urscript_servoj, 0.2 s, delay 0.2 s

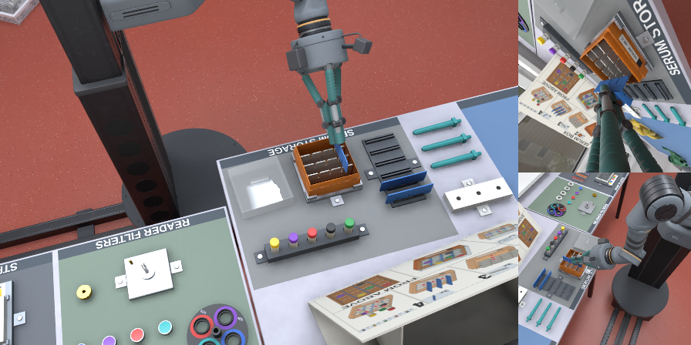R joints -34 94 59 126 44 -62 109, 335 -374 99, 1 -75 -67, -2 67 -75, 2. Torso joints 778. Camera 88 -939 924, 8 54 -84, 97 -24 -6
servoj([-0.5956, 1.6353, 1.0376, 2.1922, 0.7728, -1.0769, 1.9063])
rq_move(250)
set_torso([0.778])

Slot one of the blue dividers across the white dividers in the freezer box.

servoj([-0.6010, 1.6312, 1.0701, 2.1678, 0.7934, -1.0950, 1.9154])
rq_move(255)
